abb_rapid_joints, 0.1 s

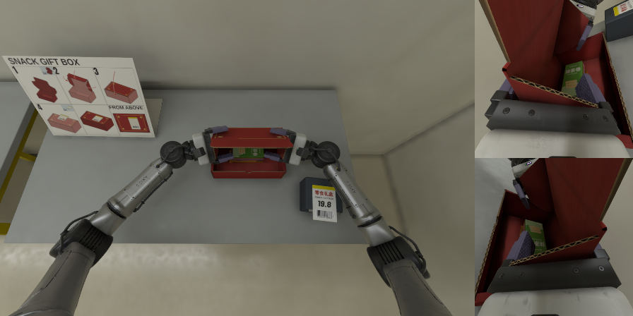R joints 16 29 -30 91 -63 48 -127, 508 -112 140, 28 96 -7, 73 -17 66, 74. L joints 24 29 -46 91 -58 34 -128, 508 36 140, 29 -96 -7, -73 -17 -66, 86. Torso joints 429. Head 0 69. Camera 216 0 752, 36 0 -93, 0 -100 0
T_ROB_R: MoveAbsJ [16.0,29.3,-29.5,90.6,-63.3,48.0,-126.7], vmax, fine, tool0;
T_ROB_R: g_MoveTo 74.4;
T_ROB_L: MoveAbsJ [23.8,28.7,-46.0,90.7,-58.2,33.8,-128.2], vmax, fine, tool0;
T_ROB_L: g_MoveTo 86.3;
Set_torso [428.9];
Set_head [0.1,68.8];

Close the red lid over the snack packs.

T_ROB_R: MoveAbsJ [15.8,29.3,-29.6,90.8,-63.5,47.6,-126.5], vmax, fine, tool0;
T_ROB_R: g_MoveTo 66.6;
T_ROB_L: MoveAbsJ [23.3,29.8,-45.5,91.7,-57.8,34.0,-128.1], vmax, fine, tool0;
Set_head [0.0,68.8];
